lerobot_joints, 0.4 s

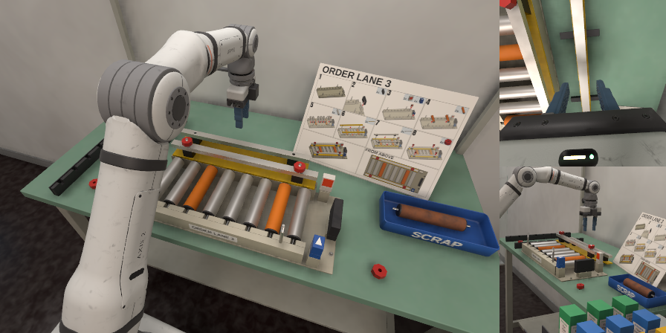R joints -2 35 68 0 77 -91, 687 25 148, 0 0 -100, 100 6 0, 45. Torso joints 387. Base. Camera 68 -235 616, 66 25 -71, 36 -93 1
{"j1.pos": -2.4, "j2.pos": 34.9, "j3.pos": 68.2, "j4.pos": -0.3, "j5.pos": 77.1, "j6.pos": -91.0, "grip.pos": 41, "t1.pos": 387.0, "forward.pos": 0.0, "left.pos": 0.0, "turn_left.pos": 0.0}

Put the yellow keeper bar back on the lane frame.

{"j1.pos": -2.3, "j2.pos": 38.2, "j3.pos": 76.9, "j4.pos": -0.3, "j5.pos": 65.0, "j6.pos": -91.0, "grip.pos": 41, "t1.pos": 387.1, "forward.pos": -0.1, "left.pos": 0.0, "turn_left.pos": 0.0}
